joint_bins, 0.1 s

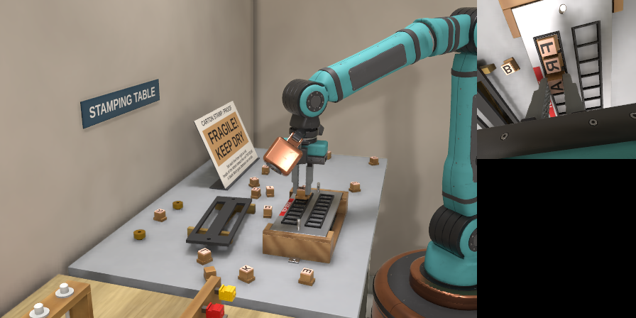R joints -27 -1 110 0 71 -46, 576 258 92, 0 0 -100, -95 31 0, 20. Camera 714 1428 527, 1 -96 -29, -100 -1 -1

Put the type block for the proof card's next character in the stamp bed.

128 128 129 128 127 128 32
